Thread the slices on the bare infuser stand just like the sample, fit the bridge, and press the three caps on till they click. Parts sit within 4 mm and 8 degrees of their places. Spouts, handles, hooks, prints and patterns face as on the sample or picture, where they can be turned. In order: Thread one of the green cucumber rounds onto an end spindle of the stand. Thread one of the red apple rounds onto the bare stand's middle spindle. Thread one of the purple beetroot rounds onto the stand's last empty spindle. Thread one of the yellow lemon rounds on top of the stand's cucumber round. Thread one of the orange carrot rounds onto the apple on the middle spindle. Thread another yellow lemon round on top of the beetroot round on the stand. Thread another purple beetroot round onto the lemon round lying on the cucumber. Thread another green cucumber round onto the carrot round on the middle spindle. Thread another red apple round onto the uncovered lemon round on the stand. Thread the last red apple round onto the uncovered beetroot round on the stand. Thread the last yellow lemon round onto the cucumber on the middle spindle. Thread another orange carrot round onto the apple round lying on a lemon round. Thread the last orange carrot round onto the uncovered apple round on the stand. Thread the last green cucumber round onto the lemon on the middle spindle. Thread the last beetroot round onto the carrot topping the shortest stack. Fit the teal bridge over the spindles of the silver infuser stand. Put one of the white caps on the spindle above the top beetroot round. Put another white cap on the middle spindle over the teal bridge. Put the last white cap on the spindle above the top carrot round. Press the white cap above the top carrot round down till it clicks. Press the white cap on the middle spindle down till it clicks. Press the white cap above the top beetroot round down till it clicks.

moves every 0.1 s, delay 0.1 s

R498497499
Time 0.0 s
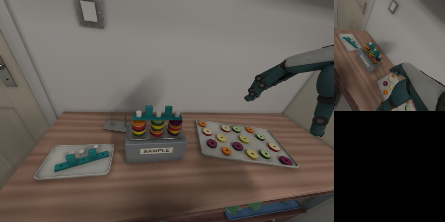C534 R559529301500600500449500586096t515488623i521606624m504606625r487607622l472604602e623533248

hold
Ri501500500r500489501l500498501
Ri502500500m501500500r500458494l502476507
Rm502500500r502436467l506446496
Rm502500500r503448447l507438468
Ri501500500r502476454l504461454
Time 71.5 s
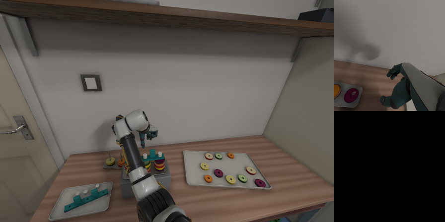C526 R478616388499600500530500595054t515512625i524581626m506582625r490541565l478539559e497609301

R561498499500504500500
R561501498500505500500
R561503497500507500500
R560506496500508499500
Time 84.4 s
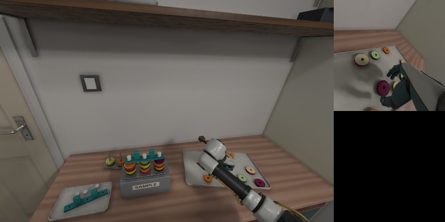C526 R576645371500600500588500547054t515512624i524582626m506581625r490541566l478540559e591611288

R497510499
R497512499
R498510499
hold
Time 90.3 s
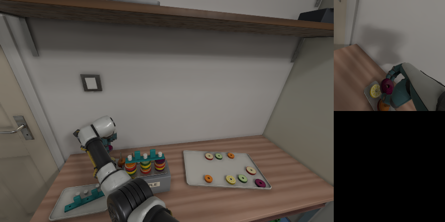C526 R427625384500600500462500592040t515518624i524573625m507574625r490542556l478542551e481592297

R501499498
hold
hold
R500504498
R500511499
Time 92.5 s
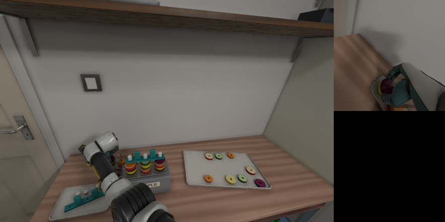C526 R427645384500600500462500592040t515518624i523573625m506573625r490543556l478542551e483597296

hold
R500500498t501515497i500493499m500493498
R500497498t500505500i500498500m500498500
Rt500499500i500501500m500501500
R500496498t500497500i499503500m500503500
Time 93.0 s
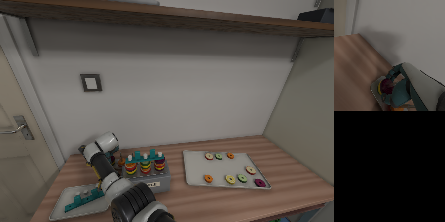C526 R427645384500600500462500592040t515518625i524573625m506574625r490543556l478542551e483597297

R500489498t500495500i499505500m500505500
R500478498i500506500m500506500r500499502l500499504
R500464498t500498500i500504500m500504500r500498506l500499503
R501455498r500499504l501498506
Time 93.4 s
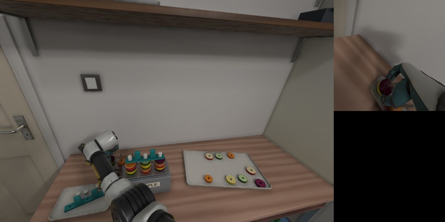C526 R427641383500600499462501592050t515514625i523578625m506579625r490542557l478541551e483597296

R507450500500502500500r500499503l500500503
R516450503500505500500r500500502l500500503
R534461505500510500500l500500502
R549472507500515500500r500500502
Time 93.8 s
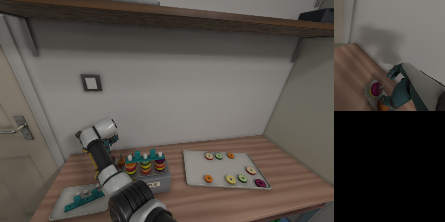C526 R430625384500600500464500593052t515513625i523580625m506581625r490541562l478540556e482594297

R559483506500517499500r500500502
R561487506500517499500i501500500r500500502l501500501
R561490505500517499500r500500502
R561491504500517500500r500500502
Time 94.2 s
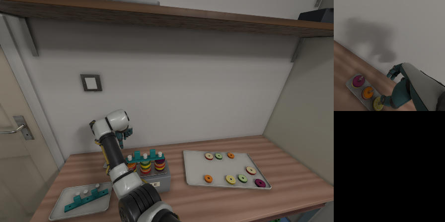C526 R449616387500600500483500599052t515513625i523580625m506581625r490541564l478540558e488601298

R561492504500516500500l500499501
R561494503499515499500
R562496504499515499500
R562497504500516499500
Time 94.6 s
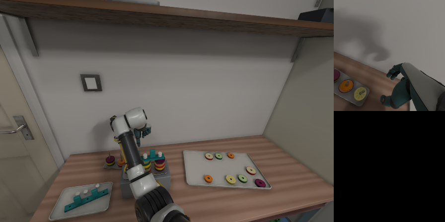C526 R473614389499600500505500600052t515513625i524580625m506581625r490541566l479539559e497607302

R562499505500516499500
R562500505500516500500
R561502506500515500500
R561504506500516500500
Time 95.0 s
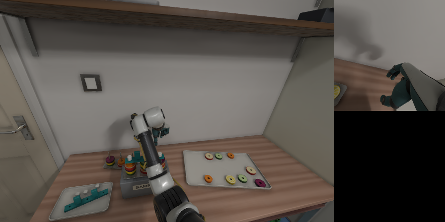C526 R496614391500600500525500597052t515513625i524580625m506581625r490541566l478539560e511612306

R560506508500516499500
R560508508500516499500
R560510509500516499500
R559511509500517500500
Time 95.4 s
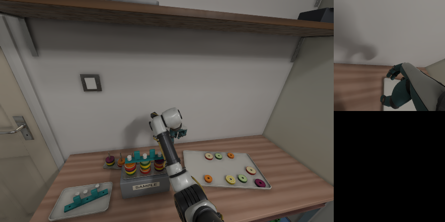C526 R517616394499600500542500591052t515513625i524580625m506581625r490541566l478539560e527614309

R559513510500517500500
R558515510500517500500
R557517509500517499500
R558518509500517499500
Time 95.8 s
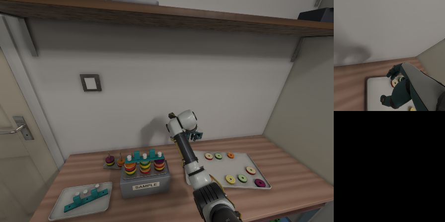C526 R539621398499600499561501579052t515513625i524580625m506581625r490541566l478539560e543614311

R557520508500517499500
R557521507500517500500
R555523504500517500500
R555524502501516499500
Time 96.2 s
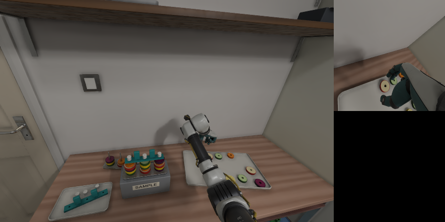C526 R563630402499600499579501561052t515513625i524580625m506581625r490541566l478539560e554611312

R550524499501515499500
R543524497501513499500
R529520496500510500500
R517516496500507500500
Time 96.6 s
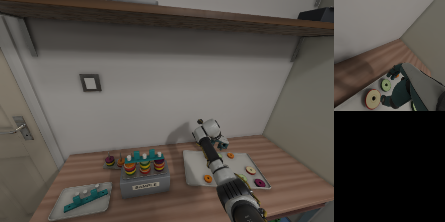C526 R583640403500600500590501544052t515513625i524580625m506581625r490541566l478539560e560608312

R506508497
hold
hold
hold
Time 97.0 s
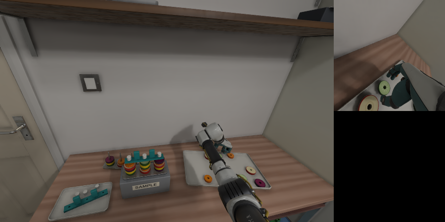C526 R588645402499600500592501539052t515513625i524580625m506581625r490541566l478539560e561608312

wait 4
R500502498
R501506498
R501511498
R500511498
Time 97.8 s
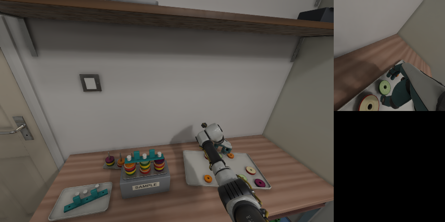C526 R588647402499600500592501539052t515513625i524580625m506581625r490541566l478539560e561608311

R500507498
hold
R500498498
hold
